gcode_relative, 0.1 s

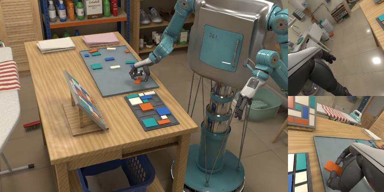R 326 -331 898, 30 7 -95, 27 -96 1, 10, tips 17 28 107, 18 64 108, 7 44 64. L 361 252 1006, -3 0 -100, -100 0 3, 96, tips 15 12 123, 21 -106 124, 4 -106 125. Base. Camera 1524 619 1782, -67 -51 -54, -62 78 3

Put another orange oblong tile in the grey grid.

T1 G91 G1 X2.8 Y16.7 Z-1.4 A0.0 B0.2 C5.5 S0.0
